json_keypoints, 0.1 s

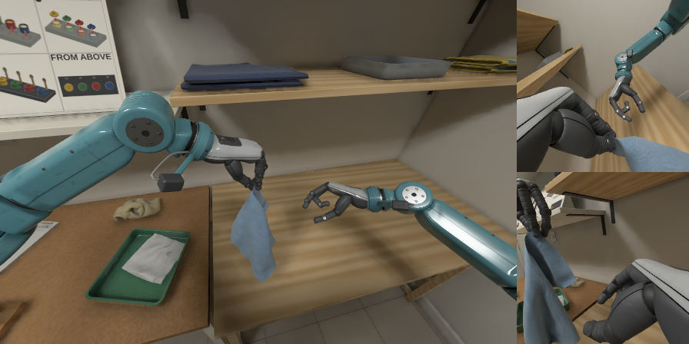R 413 -226 259, -13 81 -58, 93 31 22, 18, tips 15 24 125, 16 70 125, 6 43 75. L 421 -68 383, 6 -26 -96, -18 95 -27, 0, tips 13 -41 125, 21 -51 126, 4 -49 125. Base. Head -12 38. Camera 146 -18 635, 77 -16 -62, -21 -98 0
{"right": {"points": [428.4, -323.1, 328.4, 395.8, -232.2, 254.7, 430.9, -220.6, 263.2], "thumb": [15.4, 23.5, 124.9], "index": [15.6, 69.7, 125.5], "middle": [6.3, 43.3, 74.6]}, "left": {"points": [413.2, -37.2, 498.2, 418.9, -58.9, 379.9, 422.5, -77.9, 385.2], "thumb": [12.9, -40.6, 124.9], "index": [21.1, -50.6, 125.8], "middle": [3.7, -49.5, 124.6]}, "base": [0.0, 0.0, 0.000], "head": [-0.209, 0.664]}

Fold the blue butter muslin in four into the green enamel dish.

{"right": {"points": [428.2, -326.1, 326.4, 396.6, -230.8, 258.1, 432.2, -221.4, 265.0], "thumb": [15.6, 22.8, 124.3], "index": [15.5, 70.0, 125.5], "middle": [6.3, 43.3, 74.7]}, "left": {"points": [410.9, -37.7, 498.4, 415.3, -58.2, 379.8, 417.4, -77.4, 384.9], "thumb": [18.6, -73.2, 108.8], "index": [18.9, -28.9, 114.9], "middle": [5.0, -40.0, 119.2]}, "base": [0.0, 0.2, 0.000], "head": [-0.212, 0.664]}
